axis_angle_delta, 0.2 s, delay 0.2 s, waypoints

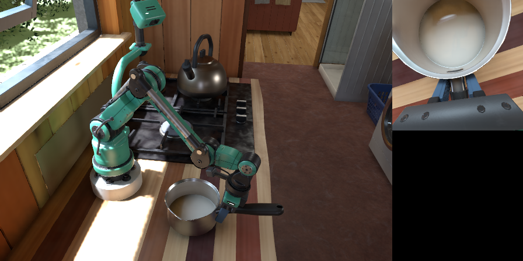R 312 -105 941, -28 4 -96, 15 99 0, 25. Camera 305 -620 1529, -10 82 -56, 99 13 1

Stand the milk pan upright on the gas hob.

position: -0.1 0.0 4.6; rotation: 0.10 0.98 -0.17 0.6; gripper: 0.0
